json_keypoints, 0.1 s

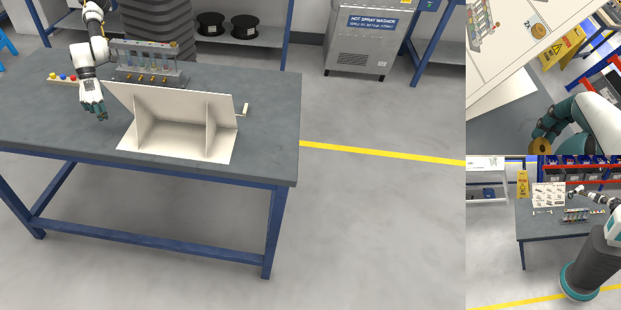R 346 -781 915, 0 0 -100, 76 -65 0, 19, tips 15 30 124, 24 63 125, 6 65 125, -10 42 56, -22 42 51. Base. Camera 1240 -1359 1663, -35 61 -71, 86 50 1
{"arm": {"points": [346.1, -781.0, 1035.4, 331.7, -768.2, 915.4, 361.3, -793.8, 915.5], "thumb": [15.1, 30.1, 124.0], "index": [24.1, 63.2, 125.3], "middle": [6.2, 65.2, 125.3], "ring": [-10.1, 42.4, 55.9], "little": [-21.9, 41.9, 50.8]}, "base": [0.0, 0.0, 0.000]}

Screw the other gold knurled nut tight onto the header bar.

{"arm": {"points": [346.1, -780.8, 1035.4, 337.3, -772.9, 915.4, 355.7, -788.8, 915.4], "thumb": [16.1, 46.1, 120.0], "index": [23.1, 55.4, 123.5], "middle": [5.9, 56.3, 122.4], "ring": [-10.2, 42.7, 55.6], "little": [-21.4, 41.5, 51.1]}, "base": [0.1, -0.1, 0.000]}
